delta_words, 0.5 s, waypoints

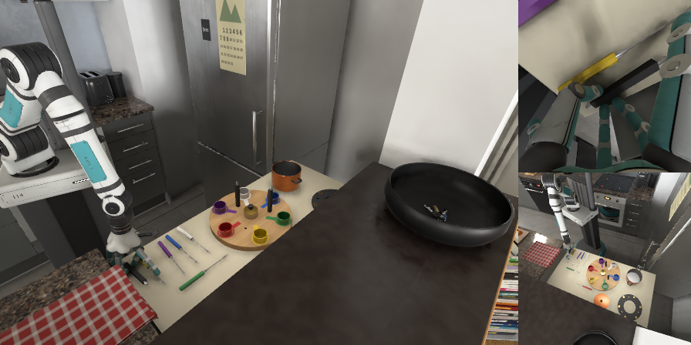R -442 790 621, -6 99 -15, -61 -16 -78, 23, tips 0 -18 147, 113 -37 129, 12 17 147, -11 16 147, -112 -37 130. Base. Camera 809, 0 55 83, 100 0 0

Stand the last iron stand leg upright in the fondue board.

R left 1 down 4 tipaway 0 close 22t500513495i497501502m493490496r507490495l501500501 B500501500
